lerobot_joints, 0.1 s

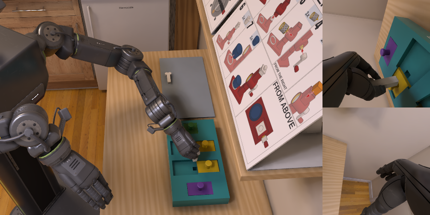R joints 140 40 -119 100 97 -68 56, 544 -166 414, 0 0 -100, 100 0 0, 81, tips 13 -10 103, 18 89 104, 3 90 105, -11 90 102, -24 88 86. L joints 47 42 -53 96 26 -52 -9, 642 214 112, 50 40 -77, -67 74 -5, 3, tips 13 -27 104, 13 -49 106, 5 -38 53, -9 -36 47, -18 -35 43. Torso joints 806. Base. Camera 857 -400 1093, -32 57 -76, 87 49 0
{"right_j1.pos": 140.4, "right_j2.pos": 40.1, "right_j3.pos": -119.1, "right_j4.pos": 100.5, "right_j5.pos": 96.8, "right_j6.pos": -68.3, "right_j7.pos": 56.4, "right_grip.pos": 100, "right_thumb_x.pos": 12.6, "right_thumb_y.pos": -10.4, "right_thumb_z.pos": 103.3, "right_index_x.pos": 17.7, "right_index_y.pos": 89.0, "right_index_z.pos": 104.3, "right_middle_x.pos": 3.3, "right_middle_y.pos": 89.6, "right_middle_z.pos": 105.3, "right_ring_x.pos": -10.5, "right_ring_y.pos": 89.9, "right_ring_z.pos": 102.2, "right_little_x.pos": -23.7, "right_little_y.pos": 87.8, "right_little_z.pos": 85.8, "left_j1.pos": 46.8, "left_j2.pos": 42.1, "left_j3.pos": -53.4, "left_j4.pos": 96.1, "left_j5.pos": 25.9, "left_j6.pos": -52.3, "left_j7.pos": -9.2, "left_grip.pos": 4, "left_thumb_x.pos": 12.7, "left_thumb_y.pos": -27.4, "left_thumb_z.pos": 104.5, "left_index_x.pos": 13.2, "left_index_y.pos": -48.8, "left_index_z.pos": 105.5, "left_middle_x.pos": 5.4, "left_middle_y.pos": -37.7, "left_middle_z.pos": 53.0, "left_ring_x.pos": -8.8, "left_ring_y.pos": -35.8, "left_ring_z.pos": 47.0, "left_little_x.pos": -18.2, "left_little_y.pos": -34.6, "left_little_z.pos": 43.0, "t1.pos": 806.1, "forward.pos": 0.0, "left.pos": 0.0, "turn_left.pos": 0.0}

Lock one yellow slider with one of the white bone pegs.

{"right_j1.pos": 140.4, "right_j2.pos": 40.1, "right_j3.pos": -119.1, "right_j4.pos": 100.5, "right_j5.pos": 96.8, "right_j6.pos": -68.3, "right_j7.pos": 56.5, "right_grip.pos": 100, "right_thumb_x.pos": 12.5, "right_thumb_y.pos": -10.3, "right_thumb_z.pos": 103.3, "right_index_x.pos": 17.8, "right_index_y.pos": 89.0, "right_index_z.pos": 104.3, "right_middle_x.pos": 3.3, "right_middle_y.pos": 89.6, "right_middle_z.pos": 105.3, "right_ring_x.pos": -10.6, "right_ring_y.pos": 89.9, "right_ring_z.pos": 102.2, "right_little_x.pos": -23.7, "right_little_y.pos": 87.8, "right_little_z.pos": 85.8, "left_j1.pos": 45.1, "left_j2.pos": 42.0, "left_j3.pos": -56.2, "left_j4.pos": 93.4, "left_j5.pos": 24.8, "left_j6.pos": -41.8, "left_j7.pos": -15.6, "left_grip.pos": 0, "left_thumb_x.pos": 14.4, "left_thumb_y.pos": -40.4, "left_thumb_z.pos": 100.2, "left_index_x.pos": 15.3, "left_index_y.pos": -36.6, "left_index_z.pos": 101.4, "left_middle_x.pos": 5.4, "left_middle_y.pos": -37.7, "left_middle_z.pos": 52.9, "left_ring_x.pos": -8.9, "left_ring_y.pos": -36.0, "left_ring_z.pos": 46.7, "left_little_x.pos": -17.6, "left_little_y.pos": -33.8, "left_little_z.pos": 43.7, "t1.pos": 806.1, "forward.pos": -0.1, "left.pos": 0.1, "turn_left.pos": 0.0}
